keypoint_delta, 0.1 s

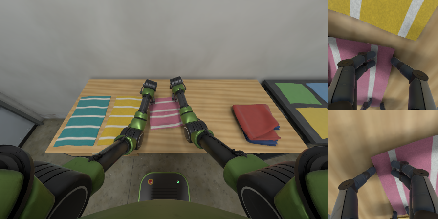R 88 715 638, 0 100 0, -10 0 -99, 33, tips 0 -25 146, 12 25 146, -12 25 146. L -103 716 606, 0 100 0, -21 1 98, 32, tips 0 25 145, 12 -25 146, -12 -24 146. Base. Head 0 54. Camera 1534, 0 81 58, 100 0 0

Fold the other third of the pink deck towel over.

R500504497499500493501500507t500504499i500496500m500496500 L500503498501499495499500504t500496499i500504500m500504500 B500500500 E499500
